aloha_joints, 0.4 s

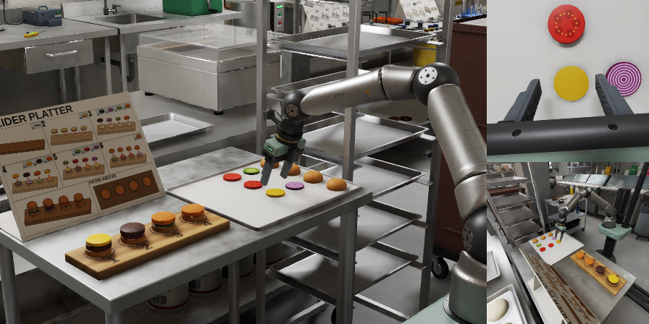R joints 39 49 51 79 134 -50 20, 713 -94 55, 35 0 -94, 0 -100 0, 66. Torso joints 460. Camera -555 1243 725, 68 -66 -32, -69 -72 0
[0.678, 0.860, 0.898, 1.385, 2.332, -0.881, 0.344, 0.60, 0.460]

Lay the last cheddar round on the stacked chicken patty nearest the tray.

[0.679, 0.863, 0.893, 1.384, 2.329, -0.879, 0.344, 0.60, 0.460]
